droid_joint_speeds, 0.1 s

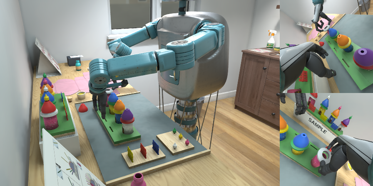R joints 74 21 -81 109 31 -88 86, 494 -9 114, 2 11 -99, 100 0 2, 31, tips 15 15 110, 16 78 111, 6 45 63. L joints 91 35 -92 52 126 -73 -81, 587 228 125, 0 0 -100, 0 100 0, 60, tips 16 -9 125, 21 -84 126, 4 -84 126. Torso joints 295. Base. Camera 753 1012 520, -37 -85 -37, -92 40 -1

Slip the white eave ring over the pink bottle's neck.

[-0.02, 0.01, 0.02, 0.00, 0.01, 0.03, 0.00, 0.83, 0.000, 0.000, 0.000, 0.000, 0.000, 0.000, 0.000, 0.000, 0.000, 0.00, 0.00, 0.00, 0.00, 0.00, 0.00, -0.01, 0.37, 0.000, 0.000, 0.000, 0.000, 0.000, 0.000, 0.000, 0.000, 0.000, 0.000, 0.000, 0.000, 0.00]
